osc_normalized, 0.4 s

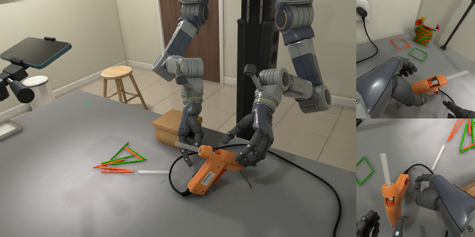R 608 170 88, 11 81 -57, 58 -52 -63, 0, tips 33 78 95, 29 109 121, 6 40 64, -10 38 59, -22 37 54. L 608 251 118, 63 -49 -60, -61 -79 0, 66, tips 15 -6 125, 21 -87 125, 4 -87 125, -13 -88 122, -28 -89 109. Camera 1135 519 551, -66 -56 -50, -60 79 -9

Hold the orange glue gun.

[0.014, 0.010, -0.093, 0.000, 0.000, 0.000, 1.00, 0.000, 0.000, 0.000, 0.000, 0.000, 0.000, 0.000, 0.000, 0.000, 0.000, 0.000, 0.000, 0.000, 0.000, 0.000, 0.095, -0.080, -0.127, 0.000, 0.000, 0.000, -0.37, 0.000, 0.000, 0.000, 0.000, 0.000, 0.000, 0.000, 0.000, 0.000, 0.000, 0.000, 0.000, 0.000, 0.000, 0.000]
